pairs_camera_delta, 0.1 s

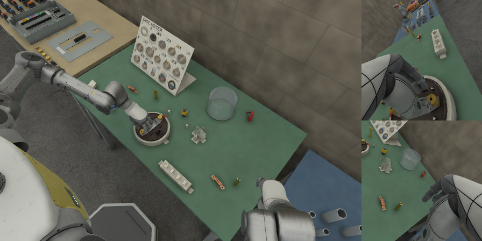R 247 251 709, -1 54 84, 23 -82 52, 54, tips 11 2 134, 16 99 135, 7 47 80, -11 43 71. L -194 37 1106, 4 56 83, -90 -34 27, 24, tips 15 -31 134, 25 -71 136, 6 -71 135, -11 -73 131. Base. Camera 1044, 1 -54 -84

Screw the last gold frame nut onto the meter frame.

R: position x=+0 y=+0 z=+0 rotation rx=+0.0 ry=+0.0 rz=+0.0 grip=+1 thumb thumb_x=+0 thumb_y=+0 thumb_z=+0 index index_x=+0 index_y=+0 index_z=+0 middle middle_x=+0 middle_y=+0 middle_z=+0 ring ring_x=+0 ring_y=+0 ring_z=-1 | L: position x=+1 y=+5 z=+6 rotation rx=+0.5 ry=-9.3 rz=-15.5 grip=+2 thumb thumb_x=+0 thumb_y=+1 thumb_z=+0 index index_x=+0 index_y=-1 index_z=+0 middle middle_x=+0 middle_y=+0 middle_z=+0 ring ring_x=+0 ring_y=-1 ring_z=+0 | base forward=+0 left=+0 turn_left=+0.0
